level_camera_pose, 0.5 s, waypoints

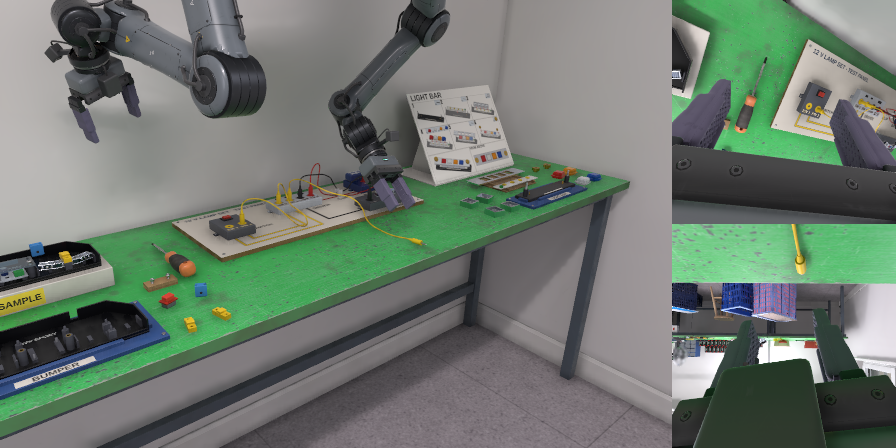R 158 426 1210, 46 65 -60, 70 16 70, 53. L -437 222 1082, 3 91 40, 57 -35 75, 94. Base. Camera 1320, 1 37 93, 100 -2 0
R540607552546565440570516570053 L391555521503591540557465575094 B500500500

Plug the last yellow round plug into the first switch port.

R544614551558564450565500576053
